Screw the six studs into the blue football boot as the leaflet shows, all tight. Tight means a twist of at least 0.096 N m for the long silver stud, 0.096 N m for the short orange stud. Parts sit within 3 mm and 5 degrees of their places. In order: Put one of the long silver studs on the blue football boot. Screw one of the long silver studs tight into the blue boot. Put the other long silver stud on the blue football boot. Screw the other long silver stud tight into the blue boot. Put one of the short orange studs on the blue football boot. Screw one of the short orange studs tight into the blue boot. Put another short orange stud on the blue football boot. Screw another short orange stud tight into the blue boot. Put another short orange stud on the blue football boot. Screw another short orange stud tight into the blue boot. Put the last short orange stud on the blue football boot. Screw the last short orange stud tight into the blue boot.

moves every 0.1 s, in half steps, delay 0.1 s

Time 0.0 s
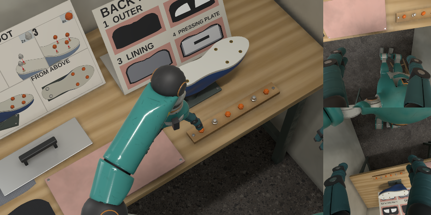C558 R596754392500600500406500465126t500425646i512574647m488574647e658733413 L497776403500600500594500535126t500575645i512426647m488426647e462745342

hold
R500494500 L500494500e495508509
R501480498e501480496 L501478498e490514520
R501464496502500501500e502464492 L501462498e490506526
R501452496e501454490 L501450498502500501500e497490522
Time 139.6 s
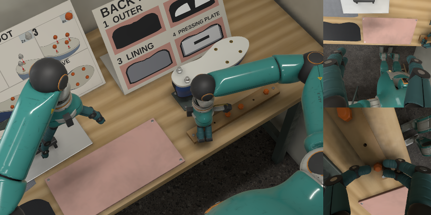C558 R518843443500600500512500401022t500480630i512519631m488519631e592782454 L440758396500600500586500551126t500575645i512426647m488426647e415734334

hold
Rt500504500i500496500m500496500
Ri500495500m500495500
Rt500504500i500495500m500495500
Rt500504500i500495500m500495500
Ri500495500m500495500
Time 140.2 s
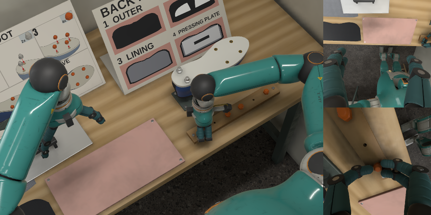C558 R518843443500600500512500401014t500484630i512515631m488514631e593782454 L440758396500600500586500551126t500575645i512426647m488426647e415734334

Rt500503500i500495500m500495500
Rt500499500i500495500m500495500
Ri500494500m500500499
Rt500499499i500494499
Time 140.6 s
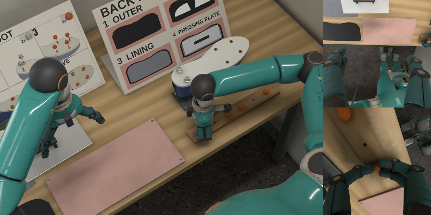C558 R518843443500600500513500401008t500485630i512510632m488510631e593782454 L440758395500600500586500551126t500575645i512426647m488426647e415734334

Rt500503498i500499498m500498498
Rt500504498i500498498m500497499
hold
hold
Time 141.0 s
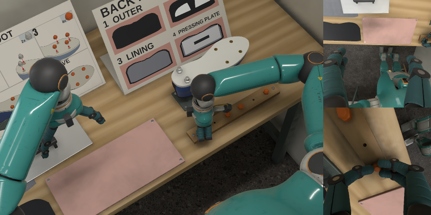C558 R518843443500600500512500401007t500485629i512509631m488511630e593782454 L440758395500600500586500551126t500575645i512426647m488426647e415734334

R500496500t500502499
R500490500
R500482500
R500476500
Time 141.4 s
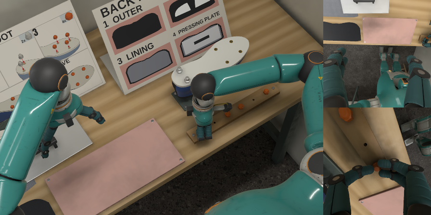C558 R518842443500600500512500401007t500485629i512509631m488510631e593781454 L440758396500600500586500551126t500575645i512426647m488426647e415734334

R501470498
R501460498
R501434498
R501412498
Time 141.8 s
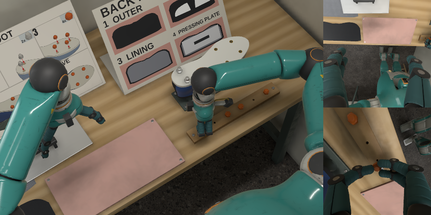C558 R518835442500600500512500401007t500485629i512509631m488510631e593778454 L440758396500600500586500551126t500575645i512426647m488426647e415734334

R503402497500502500500e500444500
R504404499500504500500
R509408513500504500500
R516418530498504499500
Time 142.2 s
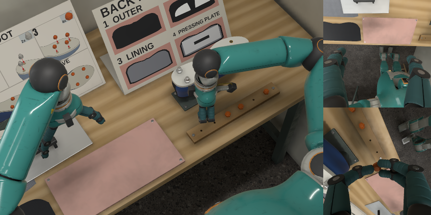C558 R519812443500600501511501401007t500485629i512509631m488510631e592767454 L440758395500600500586500551126t500575645i512426647m488426647e415734334

R528446557498504499500
R538474579500504500500
R542492588i500499499m500496498
R541498590500504500500
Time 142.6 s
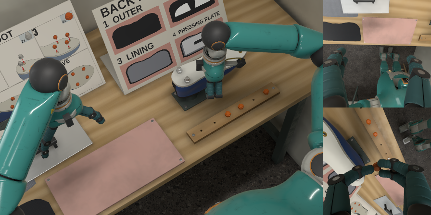C558 R526802456500600500508500400007t500485629i512509631m488510631e598762453 L440758396500600500586500551126t500575645i512426647m488426647e415734334

R542500588
R540500588503504499500
R536502578e514494496
R531502568502504501500
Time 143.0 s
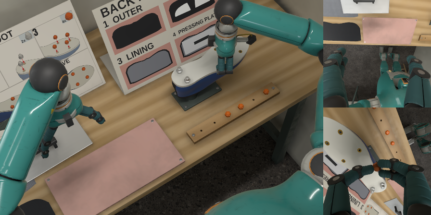C558 R535802475500600500505500400007t500485629i512509631m488510631e603763452 L440758396500600500586500551126t500575645i512426647m488426647e415734334

R523498549
R514500529
R507500513501500498500
hold
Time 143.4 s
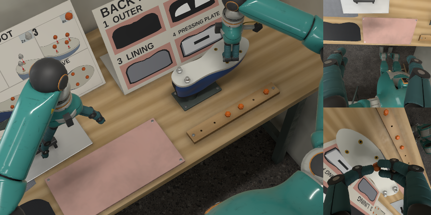C558 R539802485500600500504500400007t500485629i512509631m488510631e604762452 L440757396500600500586500551126t500575645i512426647m488426647e415734334

hold
hold
R499514502
R499526502
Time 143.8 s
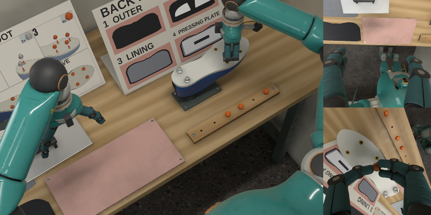C558 R539802485500600500504500400007t500485629i512509631m488510631e604762452 L440758396500600500586500551126t500575645i512426647m488426647e415734334

R500532500
R500530500
R500526500
R500520500
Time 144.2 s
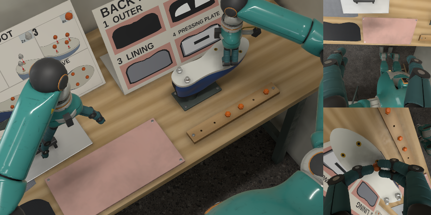C558 R539809485501600500504500400007t500485629i512509631m488510631e605765452 L440758396500600500586500551126t500575645i512426647m488426647e415734334

R499514502
R500510500
R500508500
R499506502
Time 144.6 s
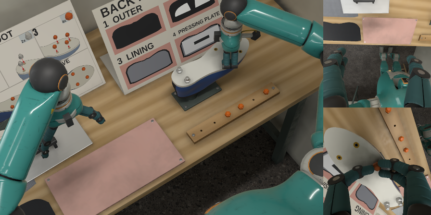C558 R539812485500600500504500400007t500486629i512510631m488510631e605766452 L440758395500600500586500551126t500575645i512426647m488426647e415734334

hold
Rt500502500
Ri500498500
hold
R499506502500508500500i500497499m500495497
R499506502500548500500t500504499i500495498m500493496
R499506502500592500500
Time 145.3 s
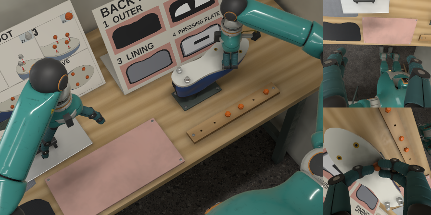C558 R539812485500600500502500400007t500486629i512510631m488510631e605766452 L440758395500600500586500551126t500575645i512426647m488426647e415734334

R499506502500614500500i500496499e500496500
R499506502499618502500
R499506502497618501500
R499506502498618499500
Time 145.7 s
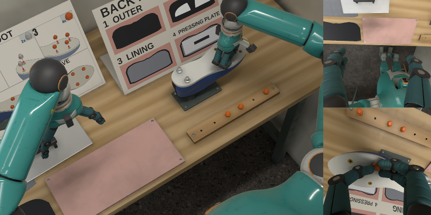C558 R539812485500600501432500427007t500486629i512510631m488510631e606766452 L440758395500600500586500551126t500575645i512426647m488426647e415735334

R499506502498618499500e498492499
R499506502500618500500
R499506502500618500500
R501506503500618500500
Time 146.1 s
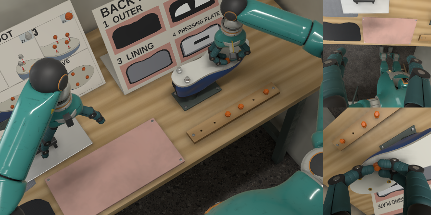C558 R539812485500600500400500505007t500486629i512509631m488510631e606765452 L440757395500600500586499551126t500575645i512426647m488426647e415734334

R501506503500618500500
R501506503500618500500
R501506503499618502500e503492499
R499506502499618502500
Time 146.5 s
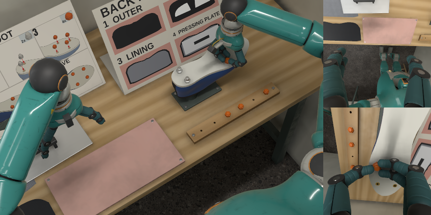C558 R539812485500600500440500580007t500486629i512509631m488510631e606765452 L440758395500600500586500551126t500575645i512426647m488426647e415734334

R500506500500618500500
R500506500498618499500
R500506500498618499500
R500506500500618500500e500494500
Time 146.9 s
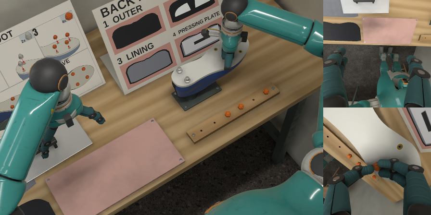C558 R539812485500600500523500597007t500486629i512509632m488509631e606764452 L440758395500600500586500551126t500575645i512426647m488426647e415734334

R500506500500618500500
R500506500498618499500
R500506500498618499500
R500506500500610500500m500493495
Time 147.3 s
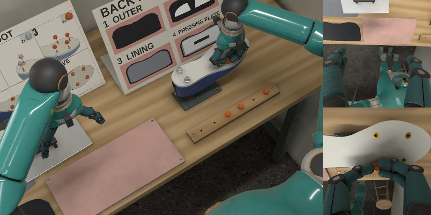C558 R539812485500600500584500555007t500486629i512509632m488509631e606764452 L440758395500600500586500551126t500575645i512426647m488426647e415734334

R499506502500570500500
hold
hold
hold
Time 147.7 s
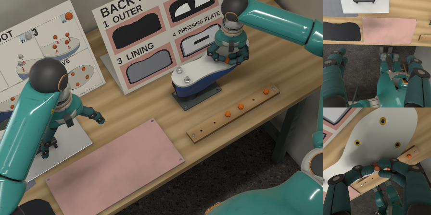C558 R539812485499600500600501494007t500486629i512509631m488510631e606764452 L440757395500600500586500551126t500575645i512426647m488426647e415734334

Rt500502499i500498499m500496497
R497506501498496499500t500500501i500499500m500499500
R497506501498492499500t500498500i500502500m500502500
R497506501500480500500t500497500i500503500m500503500e500498500
R497506501500444500500t500495500i500504500m500505500
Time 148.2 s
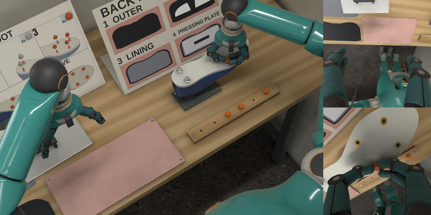C558 R539812485500600500600500496007t500486629i512510631m488510631e606764452 L440757395500600500586500551126t500575645i512426647m488426647e415734334

R500502500501406498500t500495500i500509500m500508500
R500500500500388500500t500498500m500508500e500500500
R500500500500386500500i500504499
R502500501502386501500m500501500
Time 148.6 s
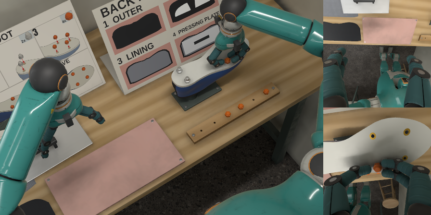C558 R539813485500600500584500554020t500480629i512518631m488517630e606764452 L440758396500600500586500551126t500575645i512426647m488426647e415735334

R501500498500384500500
R502500501500384500500e500500500
R500500500500384500500
R500500500500386500500
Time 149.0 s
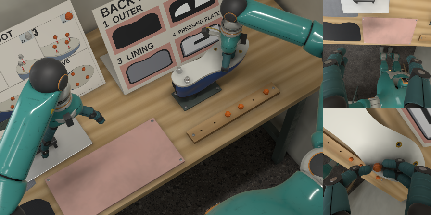C558 R539813485500600500513500599021t500481629i512518630m488519630e606765452 L440757396500600500586500551126t500575645i512426647m488426647e415734334

R500502500500386500500e500500500
R502500501500386500500
R502500501500384500500
R500502500500384500500
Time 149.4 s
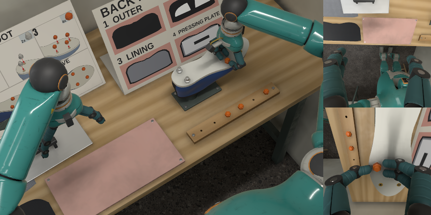C558 R539813485500600500442500581020t500481629i512518630m488518630e606765452 L440757396500600500586500551126t500575645i512426647m488426647e415734334

R499500502500384500500
R500500500500384500500e500500500
R500500500500384500500
R499500502502384501500
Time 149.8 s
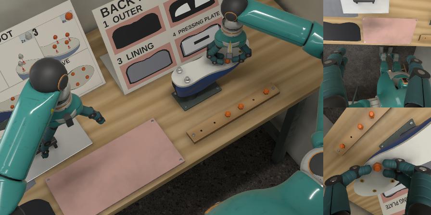C558 R539813485500600499400500497020t500481629i512518630m488518630e606766452 L440758396500600500586500551126t500575645i512426647m488426647e415734334

R499500502502384501500e500500500
R500502500501384498500
R500500500501384498500
R500502500500386500500
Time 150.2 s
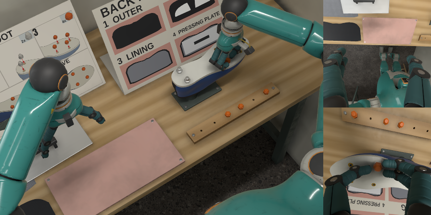C558 R539813485500600500438500422020t500481629i512518630m488518630e606766452 L440757396500600500586500551126t500575645i512426647m488426647e415734334

R497498501500386500500e498496499
R498498499500386500500
R498500499500392500500
R500504500500434500500
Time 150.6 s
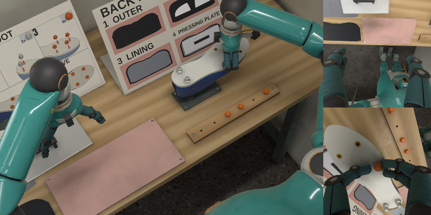C558 R539813485500600500508500400020t500481629i512518630m488518630e605766452 L440757396500600500586500551126t500575645i512426647m488426647e415734334

R500500500500476500500
hold
hold
R500500500500490500500t500504500i500496500m500496500
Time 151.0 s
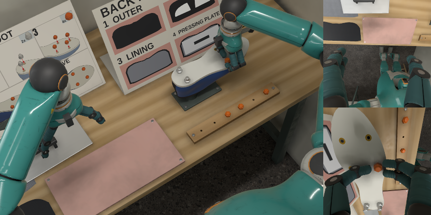C558 R539813485500600500548500412020t500481629i512518630m488518630e605767452 L440758396500600500586500551126t500575645i512426647m488426647e415734334

R502498501500480500500t500505500i500495500m500495500
R502500501500486500500t500505500i500495500
R500500500i500495500m500495500
Rt500503500i500495500m500495500
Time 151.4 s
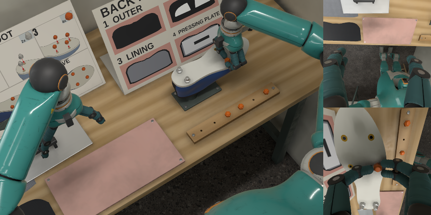C558 R539813485500600500555500417012t500485629i512514630m488514630e605767452 L440758396500600500586500551126t500575645i512426647m488426647e415734334

R500500500500502500500t500498500i500495500m500495500
R500500500500504500500i500495500m500501500
R500500500500506500500t500501499i500499499m500499499
R499500502500510500500t500504498i500498498m500497498
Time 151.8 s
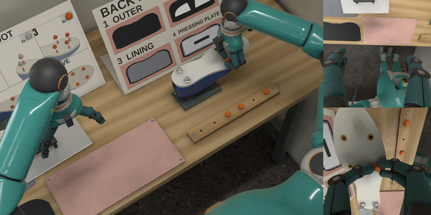C558 R539813485500600500554500416009t500484630i512510631m488511631e605767452 L440757395500600500586500551126t500575645i512426647m488426647e415734334

R499500502500522500500t500505498
R500500500500558500500
R500500500500596500500m500496498e500494500
R500500500500612500500t500502499
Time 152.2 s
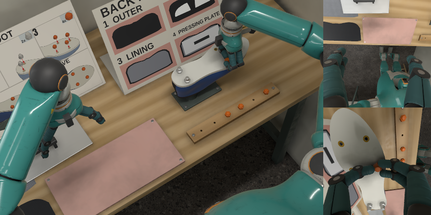C558 R539813485500600500533500406007t500486629i512510631m488512631e605767452 L440758395500600500586500551126t500575645i512426647m488426647e415734334

R500500500500618500500t500503499i500497498
R500500500500618500500m500495498
R500500500500618500500t500504498e503494499
R500500500500618500500i500495497m500494497
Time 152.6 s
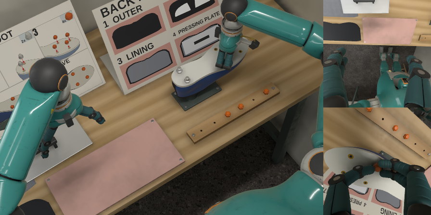C558 R539813485500600500450500413007t500487629i512510631m488512631e606767452 L440757395500600500586500551126t500575645i512426647m488426647e415734334

R500500500500618500500
R500500500500618500500t500505498
R500500500500618500500e503496499
R499500502499616502500
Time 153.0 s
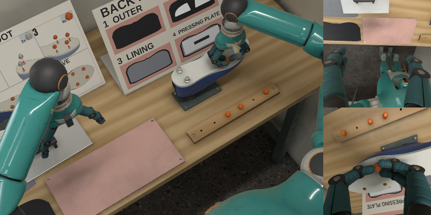C558 R539813485500600500401500483007t500487629i512510631m488512631e606766452 L440757395500600500586500551126t500575645i512426647m488426647e415734334

R499500502499618502500
R499500502500618500500e501492498
R500500500498616499500
R500500500500618500500
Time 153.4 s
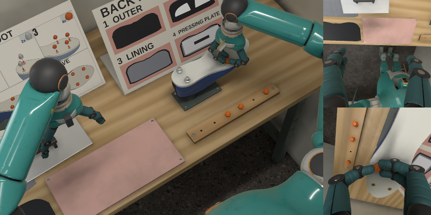C558 R539813484500600500424500565007t500487629i512510631m488512631e606765452 L440757395500600500586500551126t500575645i512426647m488426647e415734334

R500502500500618500500
R500502500500618500500
R500502500499618502500e500492500
R500502500499616502500
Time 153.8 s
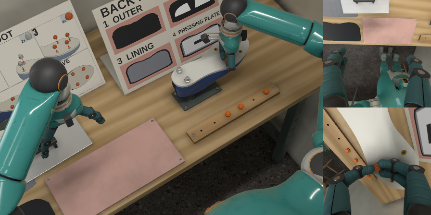C558 R539813485500600500502500600007t500486629i512510631m488511631e606765452 L440758396500600500586500551126t500575645i512426647m488426647e415734334

R500502500500616500500
R500502500498618499500
R500500500498618499500
R500500500500616500500e503496499
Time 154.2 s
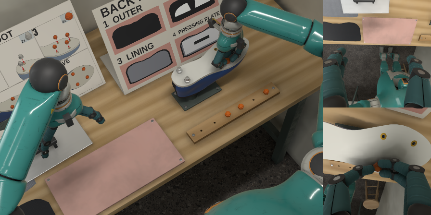C558 R539813485500600500578500562007t500486629i512510631m488511631e606764452 L440758396500600500586500551126t500575645i512426647m488426647e415734334

R500500500500608500500
R500500500500570500500
Ri500496498
Rt500504498i500497498
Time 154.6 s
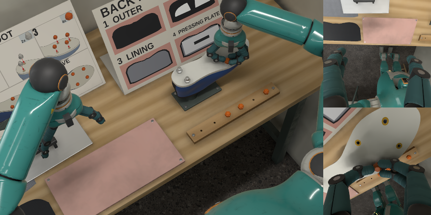C558 R539813485500600500600500494007t500486629i512510631m488511631e606764452 L440758396500600500586500551126t500575645i512426647m488426647e415734334

Rt500503499i500497499m500496498
Ri500498499m500497498
Rt500501500i500499500m500499500
R500502500500496500500t500499500i500501500m500501500
R500502500500490500500t500498500i500502500m500502500
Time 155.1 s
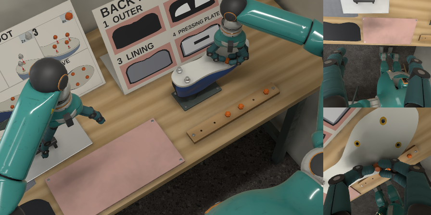C558 R539813485500600500600500493007t500486629i512510631m488511631e606764452 L440758396500600500586500551126t500575645i512426647m488426647e415734334

R500502500500480500500t500496500i500504500m500504500
R500502500500444500500t500495500i500505500m500505500
R500500500500406500500t500496500i500507500m500505500e503498499
R501500498500388500500t500498500
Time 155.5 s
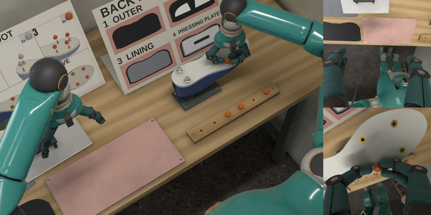C558 R539813485500600500597500525016t500482629i512514631m488516631e606764452 L440758396500600500586500551126t500575645i512426647m488426647e415734334

R501498498502384501500
R500500500500384500500
R502500501500384500500e500498500
R502500501500384500500
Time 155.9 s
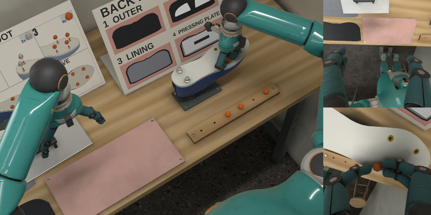C558 R539813485500600500544500590020t500480629i512518631m488518631e606765452 L440757395500600500586500551126t500575645i512426647m488426647e415734334

R502498501500384500500
R500502500500384500500
R500500500500384500500
R500500500500384500500e500498500
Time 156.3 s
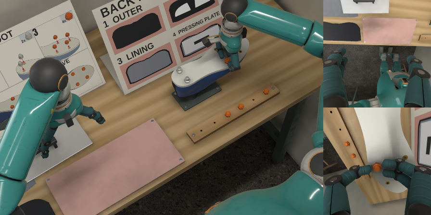C558 R539813485500600500470500595020t500480629i512518631m488518631e606765452 L440758396500600500586500551126t500575645i512426647m488426647e415734334

R502500501500384500500
R502500501500384500500
R500500500500384500500
R499500502500384500500e500500500
